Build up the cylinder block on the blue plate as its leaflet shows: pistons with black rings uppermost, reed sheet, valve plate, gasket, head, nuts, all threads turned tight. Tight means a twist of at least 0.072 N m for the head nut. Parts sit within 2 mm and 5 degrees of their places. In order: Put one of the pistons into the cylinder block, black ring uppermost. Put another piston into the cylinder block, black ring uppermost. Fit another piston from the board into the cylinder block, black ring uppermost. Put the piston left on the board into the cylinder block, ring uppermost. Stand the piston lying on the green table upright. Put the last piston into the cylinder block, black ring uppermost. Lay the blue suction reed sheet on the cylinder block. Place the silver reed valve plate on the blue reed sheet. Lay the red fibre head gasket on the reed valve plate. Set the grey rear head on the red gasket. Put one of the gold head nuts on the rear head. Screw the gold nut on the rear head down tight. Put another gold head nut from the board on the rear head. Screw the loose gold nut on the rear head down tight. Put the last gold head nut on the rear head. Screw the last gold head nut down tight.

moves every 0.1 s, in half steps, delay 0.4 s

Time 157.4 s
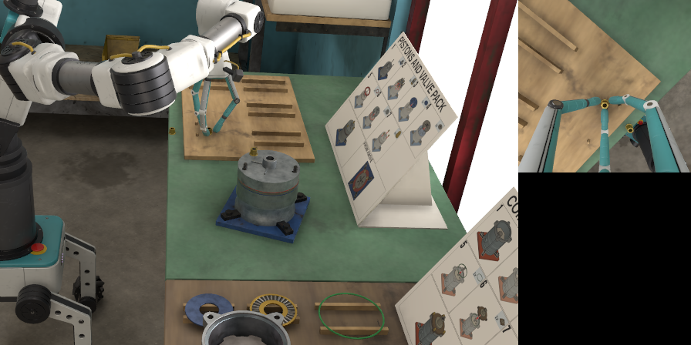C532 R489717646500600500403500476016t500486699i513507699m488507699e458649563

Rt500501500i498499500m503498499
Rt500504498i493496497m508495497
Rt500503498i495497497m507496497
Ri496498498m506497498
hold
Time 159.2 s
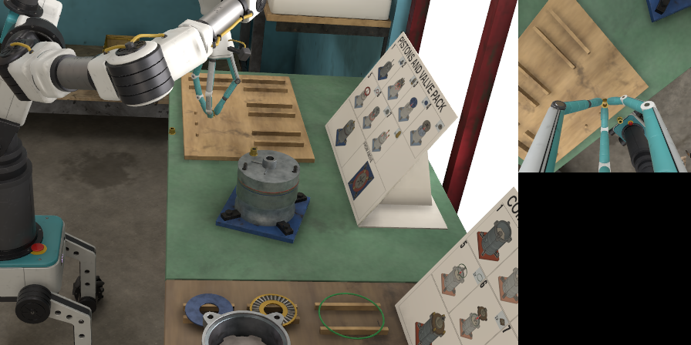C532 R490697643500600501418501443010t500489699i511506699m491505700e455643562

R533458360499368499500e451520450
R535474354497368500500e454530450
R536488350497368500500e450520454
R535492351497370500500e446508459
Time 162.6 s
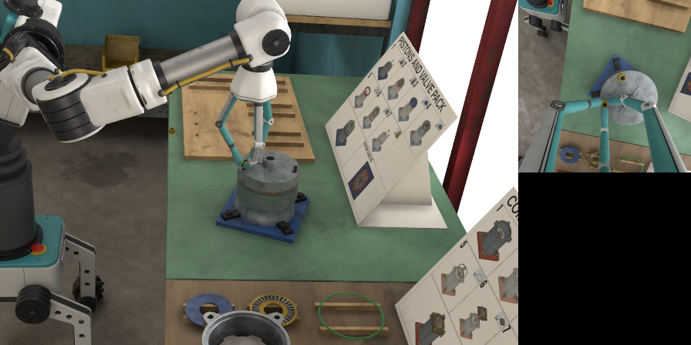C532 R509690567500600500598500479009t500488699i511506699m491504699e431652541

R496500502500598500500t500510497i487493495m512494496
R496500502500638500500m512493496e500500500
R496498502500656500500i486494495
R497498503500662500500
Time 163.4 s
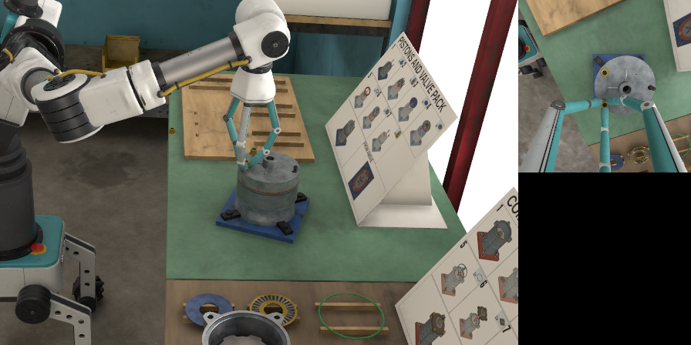C532 R509690567500600501553501415008t500489699i510505699m492505699e431652541

R497498503500664500500i487494495m512492495e501496501
R497498503499664501500
R499498504499664501500
R499498504499664499500e501498501
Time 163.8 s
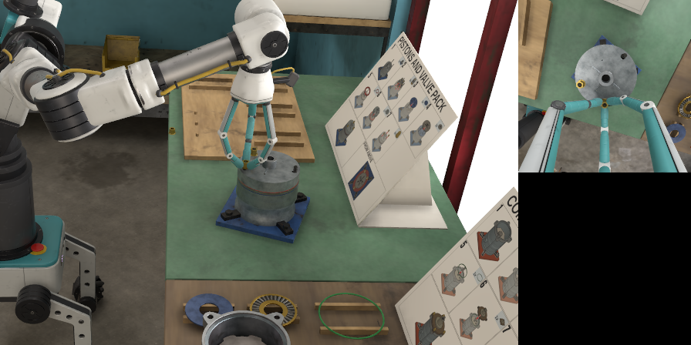C532 R509690568500600501467501405008t500489699i510505699m492504699e430652541

R499498504499664499500
R500498503499664499500e499494501
R499498501500664500500
R499496501500664500500
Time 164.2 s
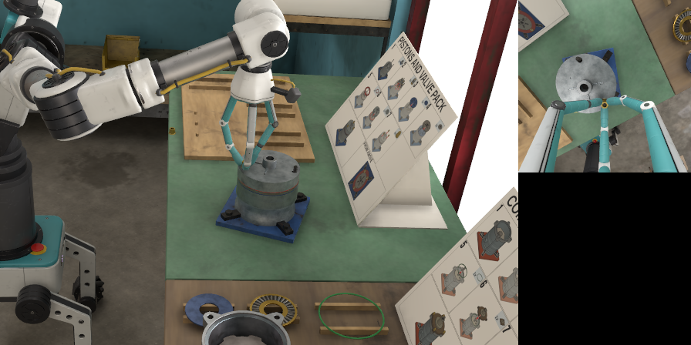C532 R509690568500600501406500465008t500489699i510505699m492504699e430651541

R499498501500664500500
R499496501500664500500
R500496500500664500500
R500496500500664500500
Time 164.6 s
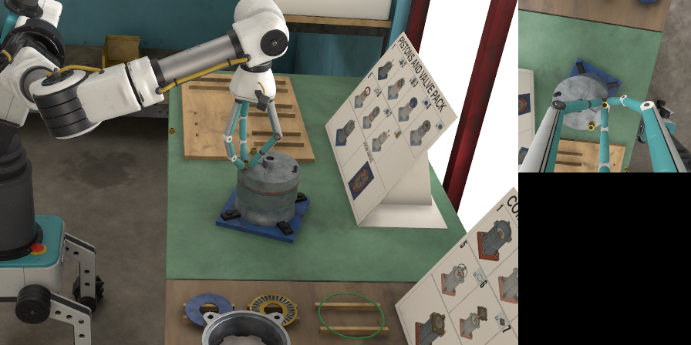C532 R509690568500600500419500559008t500489699i510505699m492504699e430650541

R500496500500664500500
R499496501500664500500m512491495
R497496500500658500500e503494503
R497496500500628500500
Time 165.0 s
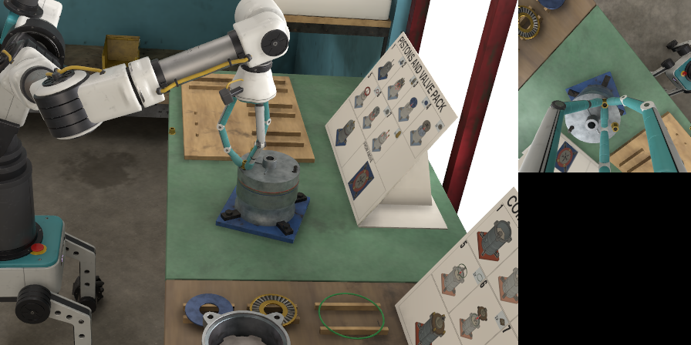C532 R509690568500600500483500599008t500489699i510505699m492505699e430650541

R497496500500584500500t500507498i490495496m509493496
R496496502500504500500t500502499i496498499m503498499
R496496502500428500500t500499500i501500500m499500500
R494496503500372500500t500499500i501501500m499501500
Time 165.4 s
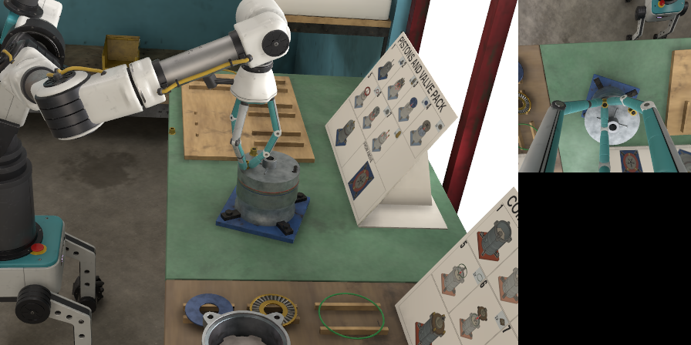C532 R509690568500600500567500574008t500489699i510505699m492504699e430650541

R494498503500346500500t500498500i502501500m499501500e503504500
R497498503500336500500t500498500i502501500m499501500
R497496503500334500500t500498500m499501500
R497496503500332500500t500499500i501500500m500501499
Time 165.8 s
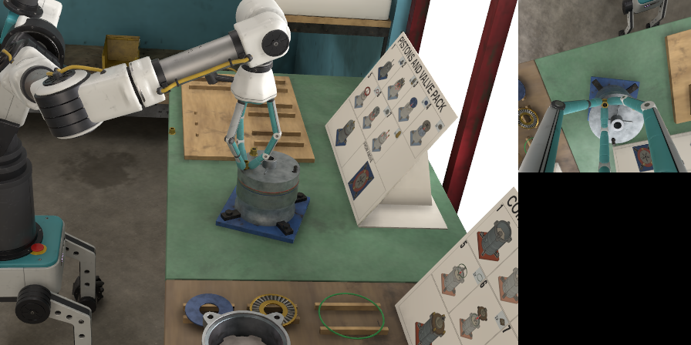C532 R509690568500600500548500588012t500488699i512507699m490505700e430651541

R497498503500332500500e503506500
R499498501500332500500m498502500
R499498501500332500500t500499500i500501500
R499496501500332500500e500502500
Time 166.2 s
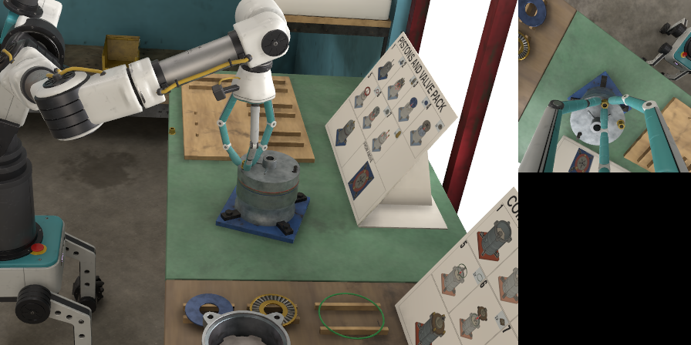C532 R509690568500600500463500593016t500485699i514507699m488506700e430651541

R496498502501334499500m499501500
R496496502501334499500t500499501
R496496502501332499500
R499498501500332500500e504504501
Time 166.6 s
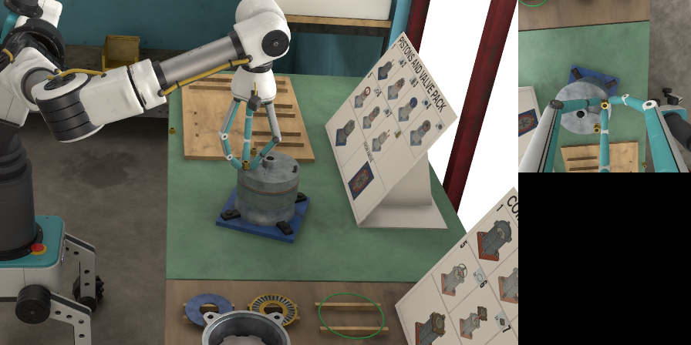C532 R509690568500600500404500528018t500485699i514508699m487508700e431652541

R499498501500332500500
R497496503500332500500
R497496503500332500500
R497496503500332500500e504504501
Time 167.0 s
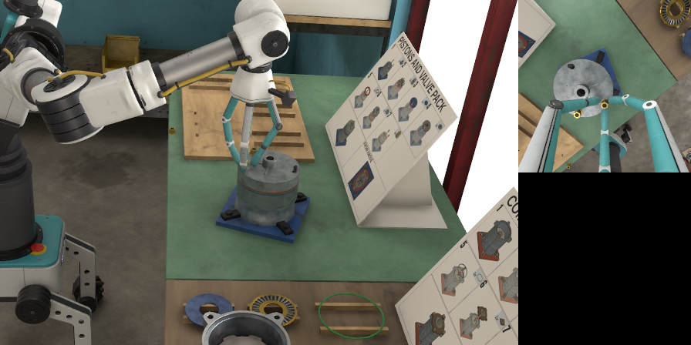C532 R509690568500600500425500434020t500484700i514508699m486508700e431652541

R497496503500332500500
R497496503501332499500
R497498503500332500500t500504500i498499500m503498500e500502500
R497498500500334500500t500506500i496497500m505497500
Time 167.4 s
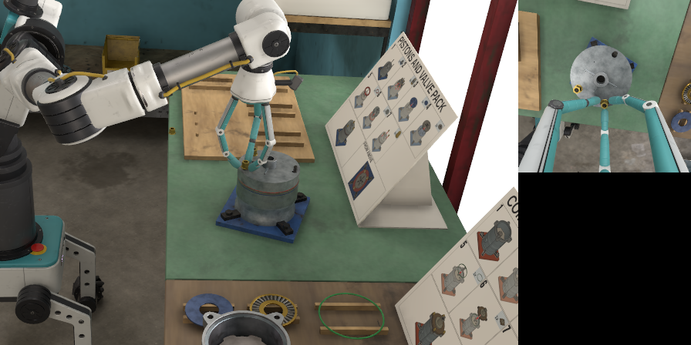C532 R509690568499600500505500400020t500484700i514508699m486508700e431653541

R497498500500342500500t500506500
R497496503500382500500t500501500i496497500m505497500
R499498501t500504498i496498498m504498498
R499498501500470500500t500508497i492496496m508495496
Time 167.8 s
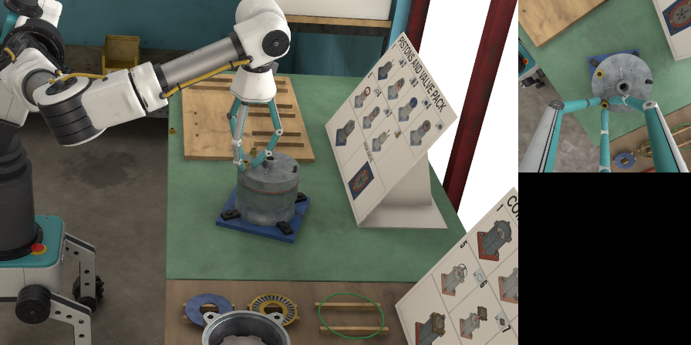C532 R509690568500600500574500433014t500487700i512507700m488507700e431653541

Rt500512495i487493494m513493494
Ri487492495m514493495
Rt500511496m514494495
R499496501500508500500t500509497i490493496m511495496
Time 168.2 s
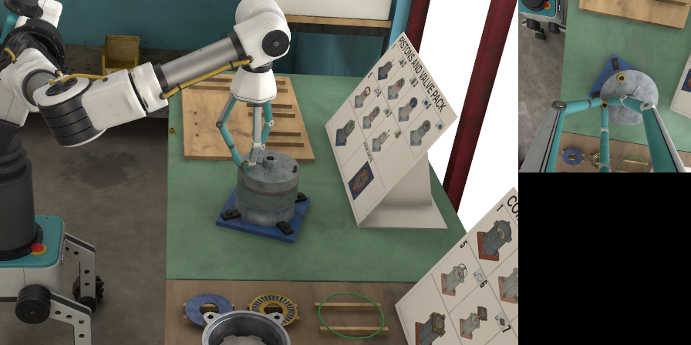C532 R509690568500600500597500478010t500489699i510506699m490505699e432654541

R499496501500548500500
R499496501500596500500t500507498i492494497m509496497e499494501
R497496503500634500500
R497496503500652500500
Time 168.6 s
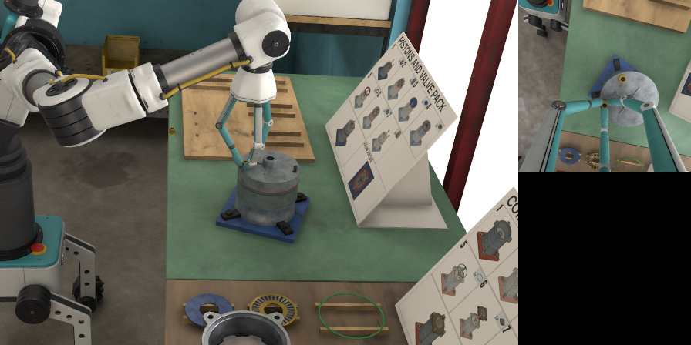C532 R509690568500600500598500478008t500490699i509506699m491505699e432654541

R497496503500658500500t500509497i489495496m510494496
R497496503500660500500t500510497i488494495m511493495e500500500
R499496501499660499500t500511496i487493494m513492494
R499496501499662499500
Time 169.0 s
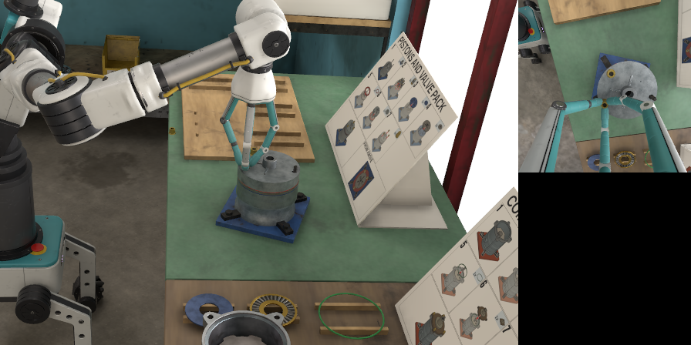C532 R509690568499600500561501421009t500489699i510505699m491506699e431653541

R499496501499662499500i487493495e501496501
R499496501500662500500
R499496501500662500500
R499496501500662500500e499494501
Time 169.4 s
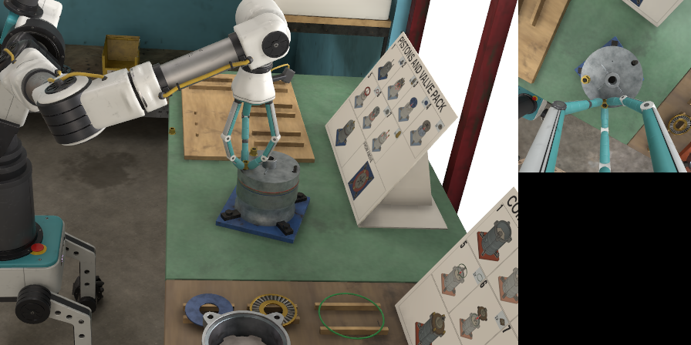C532 R509690568500600500480500402008t500489699i509505699m491505699e431653541

R497496500500662500500
R497496500500662500500
R497496500499662499500
R497496503500662500500e501498501
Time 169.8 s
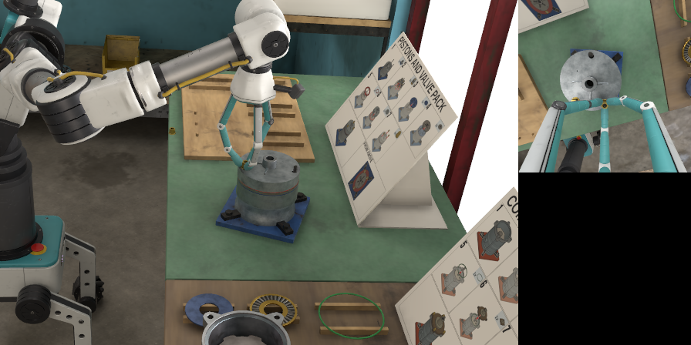C532 R509691568500600501418500443008t500490699i509505699m491505699e431652541

R497496503499662501500
R497496503500662500500
R496496502500662500500e501496501
R496496502500662500500
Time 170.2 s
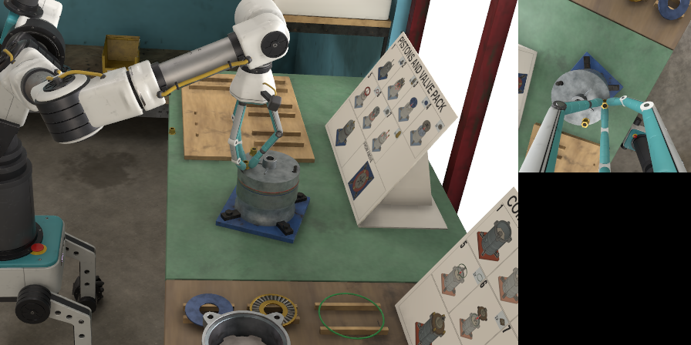C532 R509691568500600500403500526008t500490699i509506699m491506699e430652541

R496496502500662500500
R497496503499662501500e504494504
R497496503499662501500
R497496503500656500500
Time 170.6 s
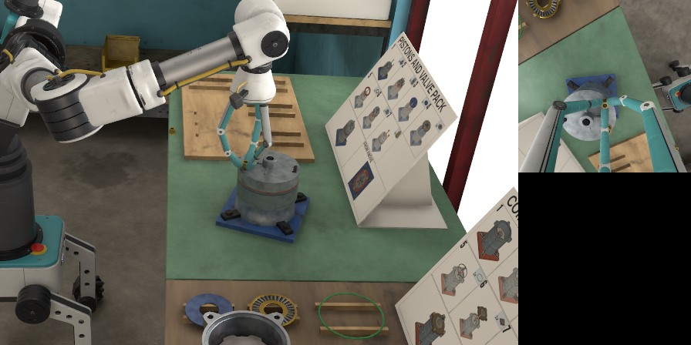C532 R509691568500600500467500594008t500490699i510505699m491506699e430651541

R497496503500626500500
R496496502500582500500t500507498i490495496m510494496
R497496503500504500500t500502499i496498499m503498499e503496503
R497496503500428500500t500499500i501500500m499500500e501498501
